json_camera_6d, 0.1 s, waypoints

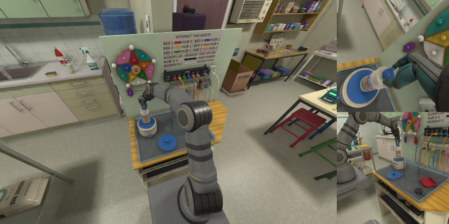R -168 -36 765, -2 70 72, -73 -50 47, 15, tips 15 19 104, 13 58 105, 5 36 60. Base. Head -18 44. Camera 765, 0 -72 -69
{"arm": {"position": [-0.168, -0.036, 0.765], "rotation": [-0.687, 0.514, -0.514, -0.727, -0.501, 0.470], "gripper": 0.015, "thumb": [0.015, 0.019, 0.104], "index": [0.013, 0.058, 0.105], "middle": [0.005, 0.036, 0.060]}, "base": [0.000, 0.000, 0.000], "head": [-0.315, 0.768]}

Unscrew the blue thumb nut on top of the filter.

{"arm": {"position": [-0.166, -0.039, 0.765], "rotation": [-0.349, 0.651, -0.674, -0.936, -0.271, 0.223], "gripper": 0.001, "thumb": [0.013, 0.024, 0.103], "index": [0.013, 0.055, 0.104], "middle": [0.005, 0.036, 0.061]}, "base": [0.000, 0.000, 0.000], "head": [-0.313, 0.768]}
